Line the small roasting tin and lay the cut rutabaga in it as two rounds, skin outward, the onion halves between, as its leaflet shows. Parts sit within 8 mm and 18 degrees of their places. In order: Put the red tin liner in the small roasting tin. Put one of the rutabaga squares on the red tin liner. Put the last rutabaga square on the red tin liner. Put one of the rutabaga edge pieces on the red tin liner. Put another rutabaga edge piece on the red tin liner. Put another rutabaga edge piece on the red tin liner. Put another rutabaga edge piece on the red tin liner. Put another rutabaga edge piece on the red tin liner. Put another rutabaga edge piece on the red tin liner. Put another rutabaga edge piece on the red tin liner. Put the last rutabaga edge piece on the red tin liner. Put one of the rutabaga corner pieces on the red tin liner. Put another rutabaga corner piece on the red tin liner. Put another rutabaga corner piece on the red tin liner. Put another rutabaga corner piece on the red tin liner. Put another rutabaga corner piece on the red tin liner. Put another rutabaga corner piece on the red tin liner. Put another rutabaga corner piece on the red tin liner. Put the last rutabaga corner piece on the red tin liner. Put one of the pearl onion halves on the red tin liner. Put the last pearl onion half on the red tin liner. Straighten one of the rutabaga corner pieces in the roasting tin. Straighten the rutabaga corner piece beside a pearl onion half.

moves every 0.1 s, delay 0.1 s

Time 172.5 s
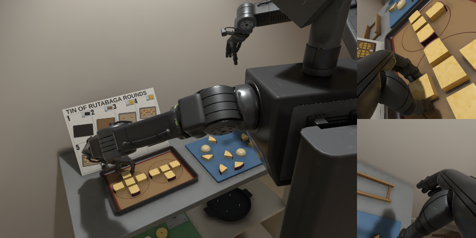C531 R551586511500600500486500599081t513490603i518589604m503590605r489590602l476588586e627533462 L435688458500600500418500443035t512484605i520438605m505436606r492464547l482465543e453603399

L502481499t500505500i500495500m500495500r500501501l500500501e492485495
L505478500500499500500m500496500r500502503l500501503
L517476503500498500500t501503500m500498500r500501505
L533476506499496500500r500501504l501502503
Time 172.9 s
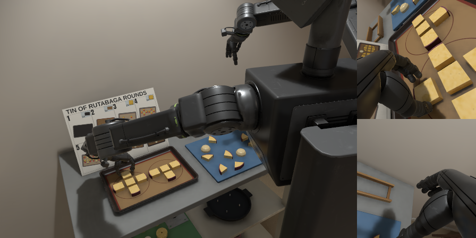C531 R551586511500600500486500599081t513490603i518589604m503590605r489590602l476588586e627533462 L436683458500600500418500443043t512488605i520434605m505432606r492465548l482465544e451599397

L550480509500493500500i500499500l501501503
L563485511500489499500r500500502
L571489513500487499500r500500502
L574492514500486499500l500500502
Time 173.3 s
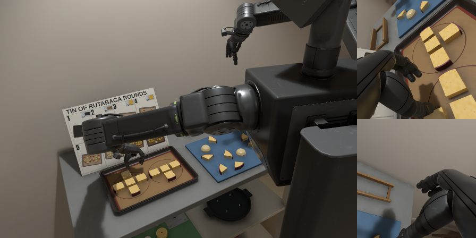C531 R551586511500600500486500599081t513490603i518589604m503590605r489590602l476588586e627533462 L449677461499600499422499437044t513489605i520432605m505432606r492466552l482467548e447591390

L575493515500486499500r500500502
L574494515501486499500
L575495514501487499500e503502518
L575495514501487499500r500500501e505506523
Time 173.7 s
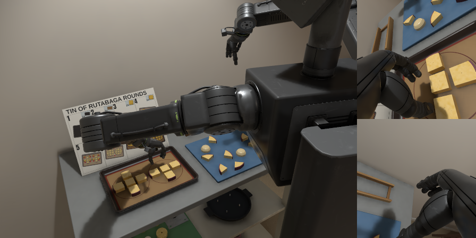C531 R551586511500600500486500599081t513490603i518589604m503590605r489590602l476588586e627534462 L472675466499600498433498425045t513489605i520432605m505432606r492466555l482467550e447590390

L576496514501487499500e509516526
L575496514501487499500
L575497515501487500500
L573497516501486500500
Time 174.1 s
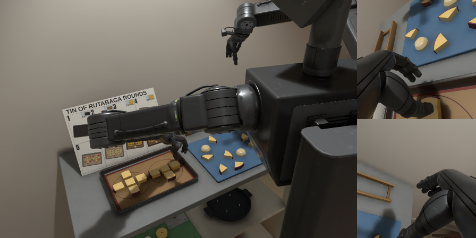C531 R551586511500600500486500599081t513490603i518589604m503590605r489590602l476588586e627534462 L497674471500600498445498417045t513489605i520432605m505432606r492466555l482467550e449593397

L573498516501486500500
L573498515501486500500
L573498514501487500500e540541536
L573499514501487500500e546539537
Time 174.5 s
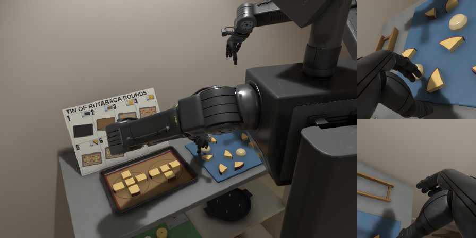C531 R551586511500600500486500599081t513490603i518589604m503590605r489590602l476588586e626533462 L518674476500600498456498410045t513489605i520432605m505432606r492466555l482467550e458607407

L574500514501489500500e552536538
L574500514501490500500e557533537
L574500514501491500500e561529535
L573501514501491500500e565525532
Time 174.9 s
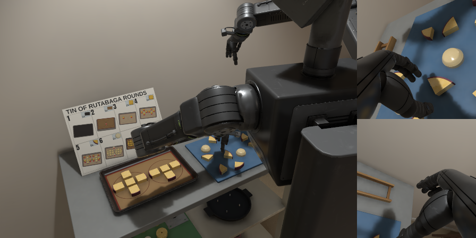C531 R551586511500600500486500599081t513490603i518589604m503590605r489590602l476588586e626533462 L541674481500600499469499405045t513489605i520432605m505432606r492466555l482467550e474619420

L573501514501491500500e569520529
L574502513501489500500e573516525
L573503513501487500500e578512522
L573504513500485500500e582507517
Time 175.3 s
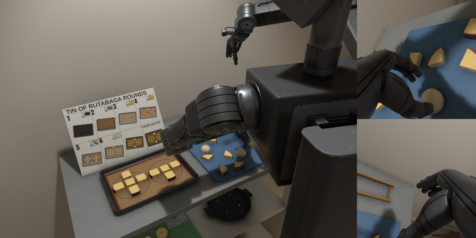C531 R551586511500600500486500599081t513490603i518589604m503590605r489590602l476588586e626533462 L565674486500600499479499402045t513489605i520432605m505432606r492466555l482467550e496627430

L572505513500484500500e583497517
L570505512500484500500e582484519
L561504511501486500500e572475519
L548502509501489500500e559472516
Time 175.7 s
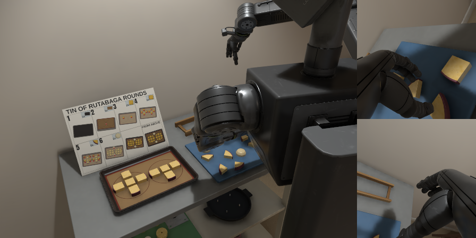C531 R551586511500600500486500599081t513490603i518589604m503590605r489590602l476588586e626533462 L592676491500600498499498400045t513489605i520432605m505432606r492466555l482467550e523627436

L529500506501493500500e538479510
hold
hold
hold
